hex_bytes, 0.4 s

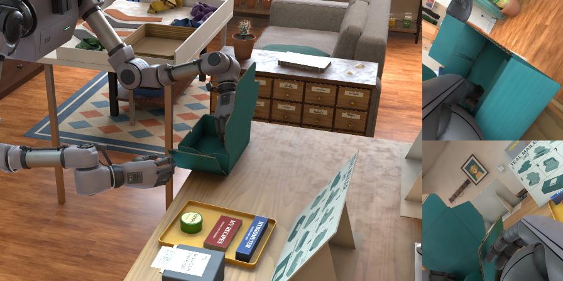R -118 860 1548, 47 14 87, 88 -13 -45, 36, tips 15 22 125, 23 72 126, 5 73 125, -13 73 122, -33 72 109. L 87 919 1819, 36 93 -12, 38 -3 93, 73, tips 15 -3 124, 24 -90 125, 5 -91 125, -15 -91 122, -37 -91 108. Base. Camera 1781, 1 46 89, 100 -2 0

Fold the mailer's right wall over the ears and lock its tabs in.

8E28CA92197C5AE456C8080D88F7E77FF7C67F28007C97F47FE7DE8018008008008008008008008008003C6800800800800800800800800800800800800800800800800800800
